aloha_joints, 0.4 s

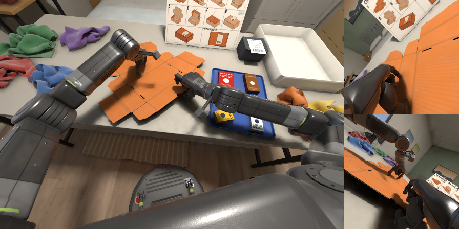R joints 45 64 -56 132 12 -38 56, 481 -148 817, 45 26 -85, 74 42 52, 28, tips 16 17 107, 16 76 108, 6 44 74, -10 40 66, -21 39 60. L joints 78 10 -65 69 38 -69 30, 667 1 793, 7 9 -99, -93 37 -3, 39, tips 11 -11 119, 15 -87 122, 6 -44 74, -10 -40 66, -21 -39 60. Torso joints 182. Base. Camera 142 -18 1245, 46 -14 -88, -22 -97 4
[1.358, 0.168, -1.137, 1.196, 0.659, -1.213, 0.530, 0.41, 0.011, -0.011, 0.119, 0.015, -0.087, 0.122, 0.006, -0.044, 0.074, -0.010, -0.040, 0.066, -0.021, -0.039, 0.060, 0.778, 1.110, -0.973, 2.299, 0.211, -0.668, 0.981, 0.29, 0.016, 0.017, 0.107, 0.016, 0.076, 0.108, 0.006, 0.044, 0.074, -0.010, 0.040, 0.066, -0.021, 0.039, 0.060, 0.182, 0.000, 0.000, 0.000]

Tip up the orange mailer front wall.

[1.381, 0.165, -1.127, 1.200, 0.688, -1.263, 0.518, 0.41, 0.013, -0.009, 0.120, 0.016, -0.084, 0.123, 0.006, -0.044, 0.075, -0.010, -0.040, 0.065, -0.021, -0.039, 0.059, 0.777, 1.053, -0.973, 2.249, 0.178, -0.654, 0.970, 0.29, 0.016, 0.017, 0.107, 0.016, 0.076, 0.108, 0.006, 0.043, 0.074, -0.010, 0.040, 0.066, -0.021, 0.039, 0.060, 0.182, 0.000, 0.000, 0.000]
